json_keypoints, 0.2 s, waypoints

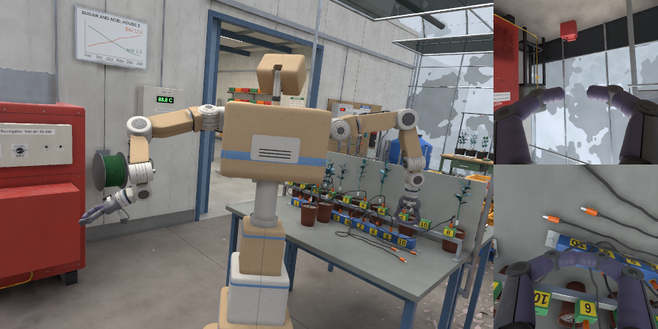R 32 -678 134, 10 -9 -99, 56 83 -2, 0, tips 0 -4 129, 0 6 130. L -277 679 169, -18 84 -51, -98 -21 0, 25, tips 0 21 130, 0 -20 131. Base. Camera -1376 177 625, 98 -6 -18, -4 -100 9
{"right": {"points": [20.6, -667.4, 252.6, 26.7, -686.0, 133.8, 37.9, -669.4, 133.4], "thumb": [0.0, -4.1, 129.2], "index": [0.0, 6.1, 129.6]}, "left": {"points": [-254.6, 578.3, 230.1, -298.4, 674.8, 169.5, -254.6, 684.2, 169.4], "thumb": [0.0, 21.0, 130.4], "index": [0.0, -20.4, 130.6]}, "base": [0.0, 0.0, 0.000]}

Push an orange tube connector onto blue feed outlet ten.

{"right": {"points": [21.2, -669.7, 251.5, 26.5, -687.5, 132.5, 37.2, -670.7, 132.1], "thumb": [0.0, 13.9, 113.2], "index": [0.0, -20.9, 104.6]}, "left": {"points": [-253.9, 578.3, 230.4, -298.0, 674.7, 169.7, -253.8, 684.2, 169.6], "thumb": [0.0, 21.1, 130.6], "index": [0.0, -21.1, 130.5]}, "base": [0.0, 0.0, -0.001]}
